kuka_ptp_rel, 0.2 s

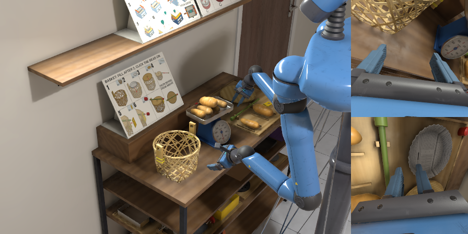R joints 31 21 84 15 -86 53, 582 -445 879, 40 6 -91, 90 13 41, 28. L joints -20 -29 126 1 -43 -151, 412 90 898, 75 -29 -59, -4 -91 40, 94. Torso joints 700. Base. Camera -333 1556 2140, 47 -71 -53, -83 -55 0

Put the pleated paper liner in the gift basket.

R: PTP_REL {A1 -0.71, A2 0.76, A3 -4.53, A4 -0.56, A5 3.56, A6 -0.32}
L: PTP_REL {A1 0.04, A2 0.06, A3 -0.05, A4 0.05, A5 -0.04, A6 -0.05}
